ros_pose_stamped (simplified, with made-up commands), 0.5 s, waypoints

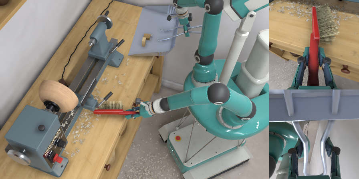R 27 -435 70, -27 19 -94, -58 -81 0, 53. L 595 -56 30, 73 -41 -55, -49 -87 0, 21. Camera 891 711 1440, -23 -52 -82, -91 41 -1
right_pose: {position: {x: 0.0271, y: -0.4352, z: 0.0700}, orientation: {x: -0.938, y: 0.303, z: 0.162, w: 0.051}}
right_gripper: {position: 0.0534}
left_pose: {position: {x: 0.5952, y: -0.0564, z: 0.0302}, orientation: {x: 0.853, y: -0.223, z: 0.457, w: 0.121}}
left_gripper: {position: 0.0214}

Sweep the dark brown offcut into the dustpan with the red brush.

right_pose: {position: {x: 0.0775, y: -0.4547, z: 0.0701}, orientation: {x: -0.914, y: 0.368, z: 0.158, w: 0.062}}
right_gripper: {position: 0.0441}
left_pose: {position: {x: 0.5304, y: -0.1055, z: 0.0188}, orientation: {x: 0.851, y: -0.221, z: 0.460, w: 0.121}}
left_gripper: {position: 0.0000}
